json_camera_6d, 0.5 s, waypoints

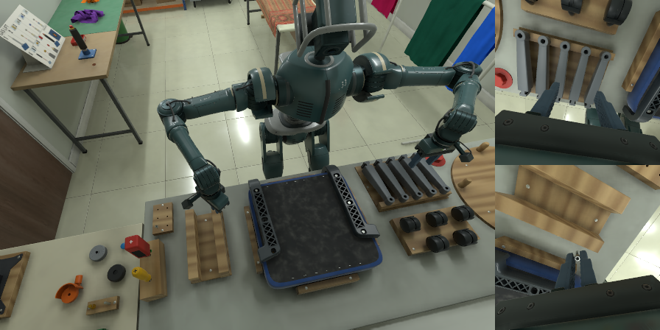R -113 156 876, 3 58 81, -75 -52 40, 10. L 640 -8 896, 3 58 82, -98 17 -8, 60. Base. Camera 968, -3 -58 -82
{"right": {"position": [-0.113, 0.156, 0.876], "rotation": [-0.658, 0.624, -0.422, -0.752, -0.525, 0.398], "gripper": 0.010}, "left": {"position": [0.640, -0.008, 0.896], "rotation": [0.189, 0.798, -0.572, -0.981, 0.172, -0.084], "gripper": 0.060}, "base": [0.000, 0.000, 0.000]}

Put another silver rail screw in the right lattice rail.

{"right": {"position": [0.045, 0.167, 0.865], "rotation": [-0.627, 0.647, -0.434, -0.778, -0.499, 0.381], "gripper": 0.008}, "left": {"position": [0.640, -0.008, 0.896], "rotation": [0.189, 0.798, -0.572, -0.981, 0.172, -0.085], "gripper": 0.060}, "base": [0.000, 0.000, 0.000]}
